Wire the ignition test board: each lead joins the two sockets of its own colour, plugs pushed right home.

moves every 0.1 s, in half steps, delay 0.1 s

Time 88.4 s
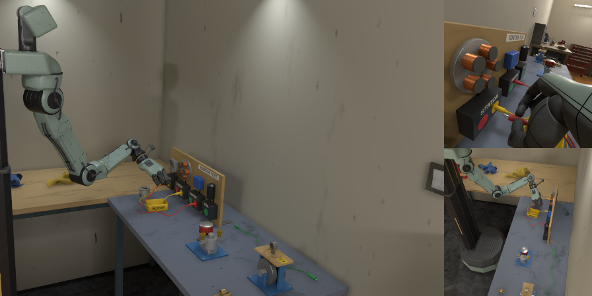C514 R435685769545589512554484417000t522542629i525567631m508554576r487552567e350653710

R522536517499510502500
R520524513501504503500
R513514509
R508506506
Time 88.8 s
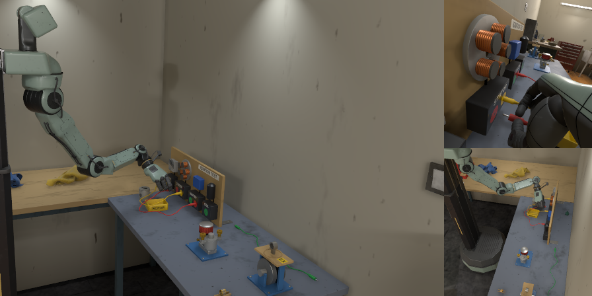C514 R440694773545589507546484413000t522542629i525567631m508554576r487552567e355647718

Rt501507497i501492495
Rt501504498i501494496
Ri501495497
hold
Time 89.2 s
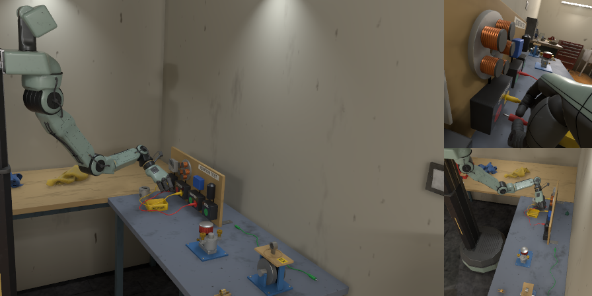C514 R441694773544589508546485413000t522542629i525567631m508554576r487552567e356646719

R503500499499500502500t501506498i501493496
R508500503496500507500t500508497i501492495
R511500505494500508500t501508497
R511500505497500505500t501509496i502491495
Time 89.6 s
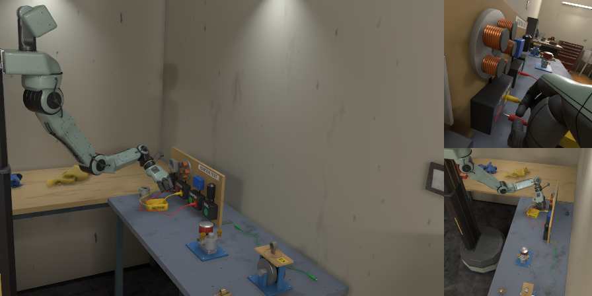C514 R442695773542590506546484413000t523542629i525567631m508554576r487552567e357644720

R508500503
R505498503
R505498503i502490494
R507500504t502511495i502488493
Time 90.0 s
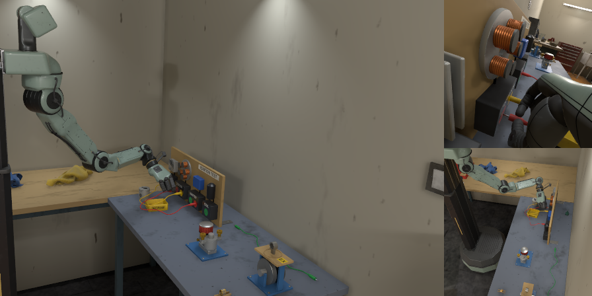C514 R443695774540591505547484413000t522542629i525567631m508554576r487552567e359642722

R507500504t502513494i502487492
Rt503515493i503485491
Rt504516492i504484489
Rt504518491i504482488
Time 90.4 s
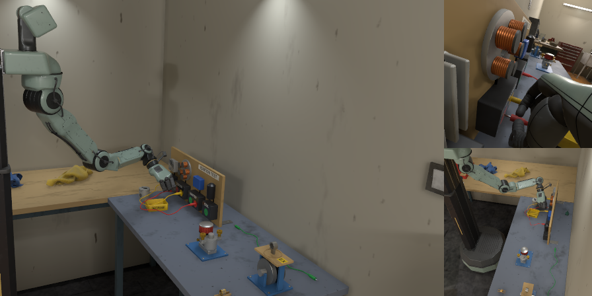C514 R444695774540591505547484413000t521543629i524567631m508554576r487552567e360642723

hold
R502500501
R498500499
R492500497
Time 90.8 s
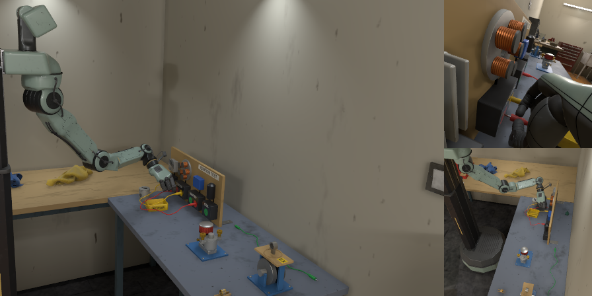C514 R444695774540591505547484413000t522543629i525567631m508554576r487552567e359642723

R489500495t503514493i504484490
R490500493t502510496i502488493m500501499r500501499
Rt502507497i502491494
hold
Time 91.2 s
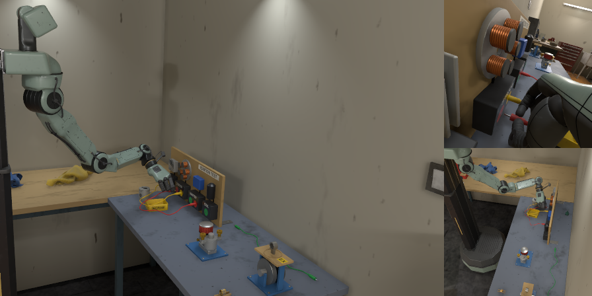C514 R442695773540591505547484413000t522543629i524567631m508554576r487552567e358643721

hold
hold
hold
hold
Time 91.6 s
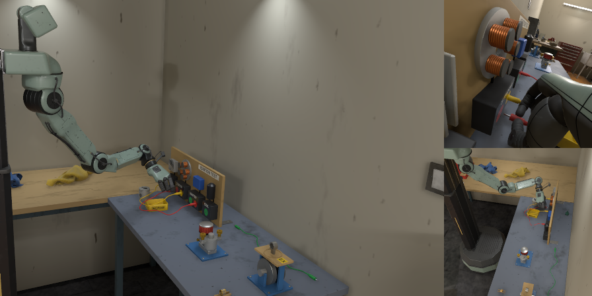C514 R442695773540591505547484413000t523543629i525567631m508555575r487553566e358644721

R502500504499498502500
R506502506
R508500506
R507500504502500501500
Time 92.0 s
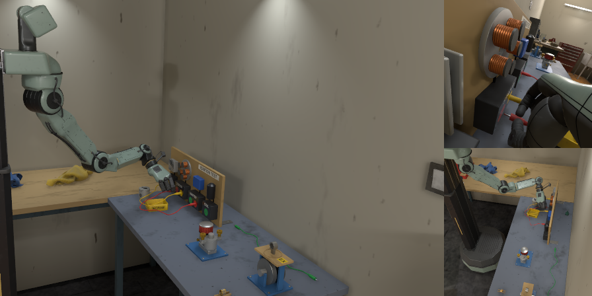C514 R443695774539592505548484414000t523543629i525567631m508555575r487553566e359643722

R505500503
R505500503
R505500503
R503500502
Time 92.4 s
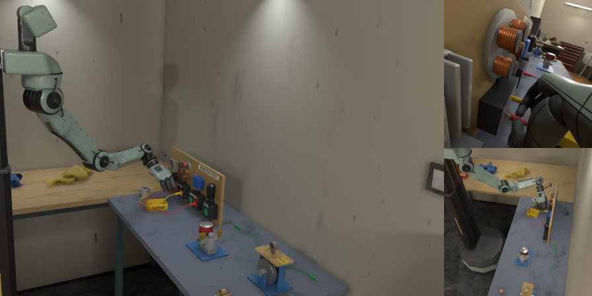C514 R444695775539592505548485413000t523543629i525567631m508555575r487553566e360642723

R504500501
Rt501509496i502490493m500499501r500499501
Rt502510495i503488492
Rt502512494i503486491
